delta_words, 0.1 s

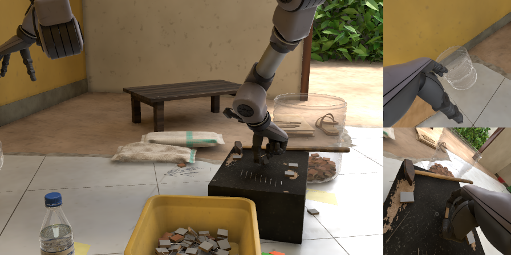R 212 414 1177, 0 100 1, 73 0 69, 11, tips 15 27 108, 22 62 109, 5 44 65, -12 41 57, -27 39 53. L -554 195 1378, -5 100 8, 97 7 -23, 96, tips 15 12 123, 26 -105 124, 5 -106 125, -16 -106 122, -40 -102 103. Base. Camera 559, 0 26 97, 100 0 0

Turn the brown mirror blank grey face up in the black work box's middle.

R down 1 near 1 tipnear 9 cw 1 tipright 11 close 11t501504499i500495498m500501498r500500500l500501498 L right 0
